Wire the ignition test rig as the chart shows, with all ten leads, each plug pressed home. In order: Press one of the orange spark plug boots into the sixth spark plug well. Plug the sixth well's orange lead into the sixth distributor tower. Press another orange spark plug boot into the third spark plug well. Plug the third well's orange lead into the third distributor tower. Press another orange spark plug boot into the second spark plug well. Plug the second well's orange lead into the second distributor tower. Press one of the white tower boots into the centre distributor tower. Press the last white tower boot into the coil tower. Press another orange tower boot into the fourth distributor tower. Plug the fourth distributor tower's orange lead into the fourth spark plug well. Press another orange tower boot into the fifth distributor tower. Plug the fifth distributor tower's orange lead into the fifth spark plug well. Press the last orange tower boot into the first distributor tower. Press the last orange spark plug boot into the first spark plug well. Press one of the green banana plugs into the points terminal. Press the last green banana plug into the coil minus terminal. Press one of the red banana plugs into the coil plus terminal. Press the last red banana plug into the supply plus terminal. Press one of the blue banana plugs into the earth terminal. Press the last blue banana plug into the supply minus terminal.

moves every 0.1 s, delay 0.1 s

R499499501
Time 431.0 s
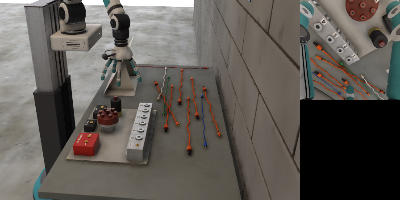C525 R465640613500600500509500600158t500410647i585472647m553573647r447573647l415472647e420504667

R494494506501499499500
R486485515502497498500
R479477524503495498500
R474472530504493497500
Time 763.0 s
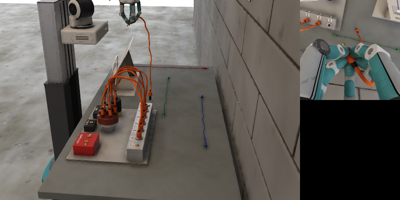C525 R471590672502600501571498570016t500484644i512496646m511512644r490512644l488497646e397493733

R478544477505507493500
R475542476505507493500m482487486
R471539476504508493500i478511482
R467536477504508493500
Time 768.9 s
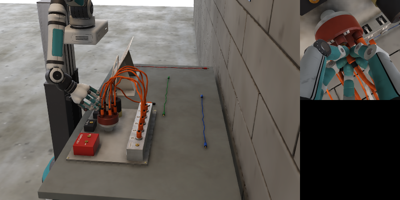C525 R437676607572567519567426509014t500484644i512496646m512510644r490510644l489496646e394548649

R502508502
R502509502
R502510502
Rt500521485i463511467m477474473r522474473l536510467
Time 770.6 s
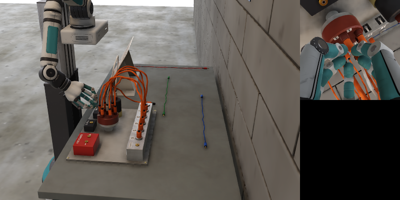C525 R429671605572567519567426509024t500481644i517495646m515515644r487514644l484496646e390545651

R496495499t500497501
Rt500497501i502499500m500502501r500502501
hold
R500497501t500498501i502499500m501502501r499503501l498499500
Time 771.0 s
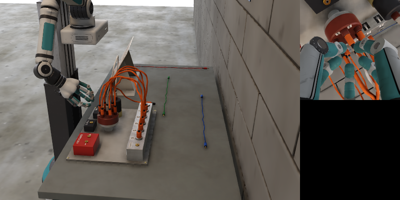C525 R426668604572567519567426509030t500477646i522493647m514519646r486518646l477493647e388544652

R497483501502502500500t500495500i505498500m503504500r497505500l495498500
R494468502504505501500t500493500i507498500m504506500r496506500l494498500
R497459504507509502500i505498500
R501455506510513503500r498503500l497499500
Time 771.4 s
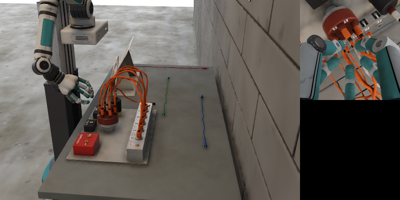C525 R424659604572567518568427502041t500471647i527491647m517523646r483523646l473491647e388535657

R505454507511515503500
R506454507511514503500
R506454508511514503500
R506454508512514503500
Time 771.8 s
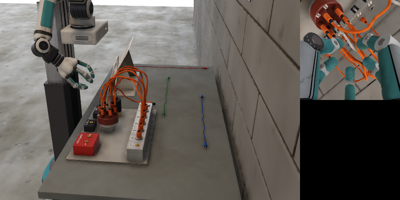C525 R426639606572568513569432476046t500469647i529490647m518525647r482525646l471490647e390520669

R507454509512514503500
R508455509511514502500
R510455511511514502500
R512457514511514503500
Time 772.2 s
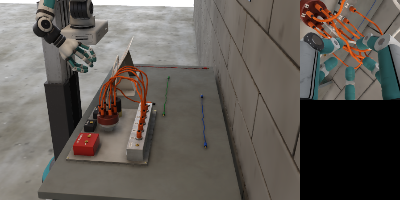C525 R428622609571569509565440453046t500469647i529490647m519525647r482525646l471490647e392511679

R515459517511514503500
R518461520511515503500
R521465524512515503500
R524470527512514502500
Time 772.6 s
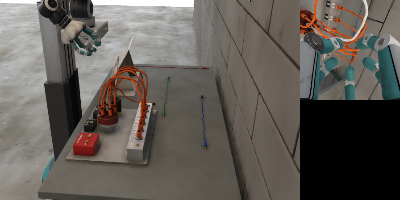C525 R435602617569572504552454428046t500469647i529490647m518525647r482525646l471490647e397499700

R527475530511514502500
R528480531511514503500
R529486533512514503500
R530491534512514503500
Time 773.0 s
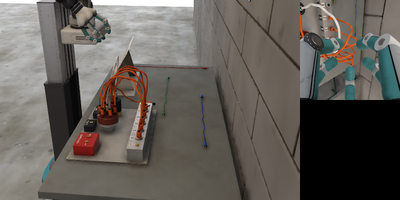C525 R447593630567574502537470412046t500469647i529490647m518525647r482525646l471490647e400494718

R531495535511514502500
R531498535511515502500
R531503534512515503500
R530507533512514503500
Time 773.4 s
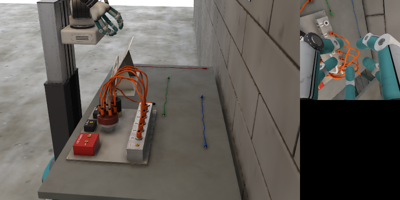C525 R460591645564577500517486402046t500469647i529490647m518525647r482525646l471490647e398493732

R529513532511514503500
R527518530511515503500
R525524528511515502500
R523529525511514502500
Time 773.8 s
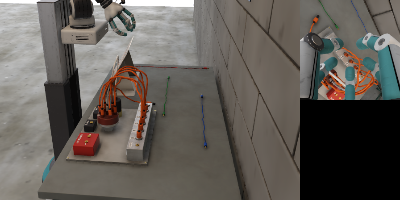C525 R473598659560580500495503400046t500469647i529490647m518525647r482525646l471490647e396493735

R520534522512514503500
R517538519512515503500
R514540515511515502500
R512542513511514502500
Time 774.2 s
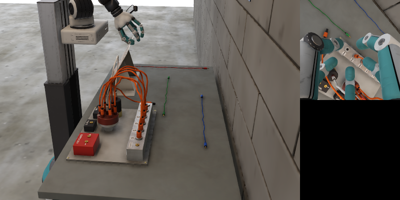C525 R480611667557582501475518405046t500469647i529490647m519525647r482525646l471490647e400493729

R509543510511514503500
R507544509511515503500
R506544507511515503500
R505544506511514503500
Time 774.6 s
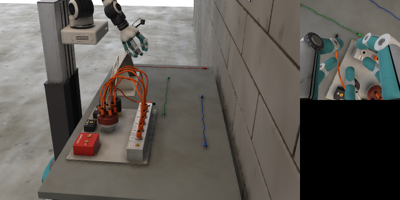C525 R485630672553585502455531417046t500469647i529490647m519525647r482525646l471490647e411496716

R505544505511514502500
R504544505511515502500
R504545505511515503500
R504545505511514503500
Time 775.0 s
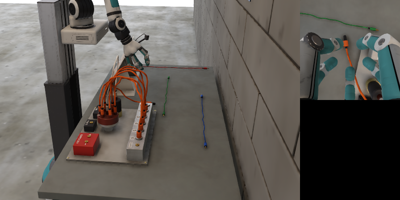C525 R487650675550586506437542435046t500469647i529490647m519525647r482525646l471490647e426503702

R504544505511515503500
R504544505511515503500
R503544505510514503500
R503544504510514503500
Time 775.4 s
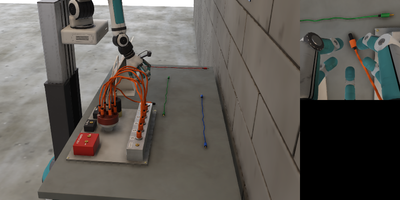C525 R489670677548587510422547458046t500469647i529490647m519525647r482525646l471490647e441517689

R502542503508511502500
R500536502505507501500
R499521501
hold
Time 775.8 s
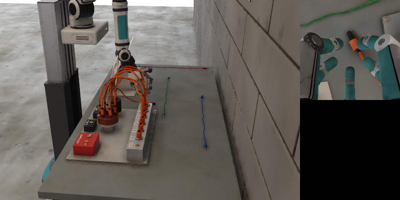C525 R491688678546588513415548477046t500469647i529490647m518525647r482525646l471490647e451532680

hold
hold
hold
hold
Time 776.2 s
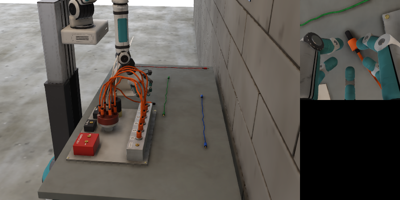C525 R491690678546588513415548478046t500469647i529490647m518525647r482525646l471490647e452534679

hold
R498499500
hold
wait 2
R502513501500500501500
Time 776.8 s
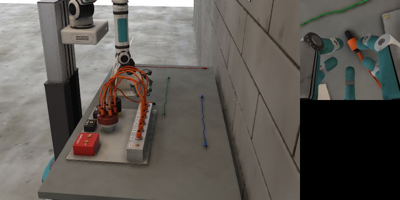C525 R490690678546588513415548478046t500469647i529490647m518525647r482525646l471490647e452534679

R505527501499500502500
R508528502
R508520502
R506513502
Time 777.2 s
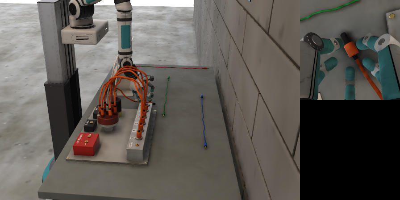C525 R493700679545589512414546477046t500469647i529490647m518525647r482525646l471490647e457542678

R503508502
R502505501
R502503501
R501502501500499500500
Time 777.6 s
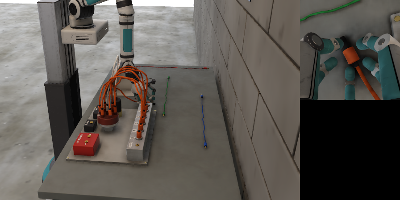C525 R495704679545589512414546477046t500469647i529490647m518525647r482525646l471490647e460547678

Rt500502500i498501500m499499500r501499500l502501500
R498500500t500505500i495502500m497496500r503496500l505502500
R497500500t500505500i495502500
R497500500t500505500i495502500m497496500r503496500l505501500
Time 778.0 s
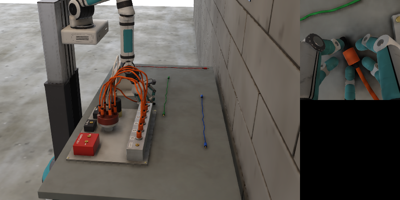C525 R495704679545589512414546476039t500473647i526492647m517522647r484522647l474492647e460547677

R497500499t500505500i495502500m497496500r503496500l505501500
R497500499t500505500i495502500m497496500r503496500l505501500
R497500500t500505500i494502500m497496500r503496500l505502500
R497500500t500505500i494502500m497496500r503496500l505502500
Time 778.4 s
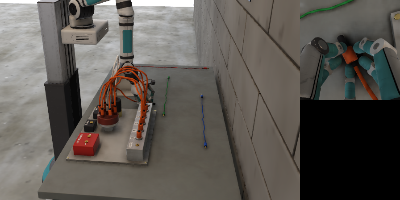C525 R494704679545589512415546476029t500478647i521494647m514519647r487518647l479493647e460547677

R497501500t500501500i494502500m497496500r503496500l505502500
R497501500i494502500m497496500r500499500l505502500
R497501500t500500499i494502499m499500499l506502499
Rt500503499i497501499m498498499r502498499l502501499
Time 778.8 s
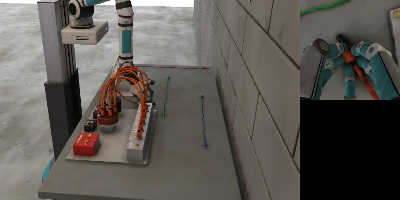C525 R493705679545589512415546476025t500479647i515495648m512516648r488516647l483495647e459548676

Rt500507497i492502495m495493496r506493496l507502496
Rt500508497i491503494m494492495r506491495l508502495
Rm495492496r505492496
Rm495493496r505493496
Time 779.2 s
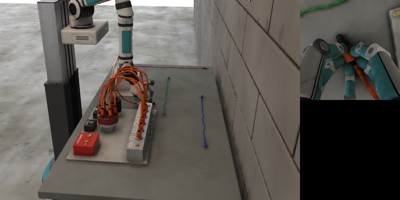C525 R493705679545589512415546476021t500480647i513496647m510514646r489515646l485495647e459548676

hold
hold
R499496500
R499491500
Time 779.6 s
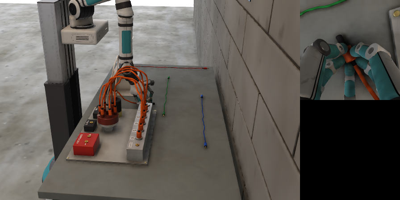C525 R493705679545589512415546476021t500480647i513496647m510514646r489514646l485495647e459548676

R499485500
R499481501
R499476500l507503496
R499474500
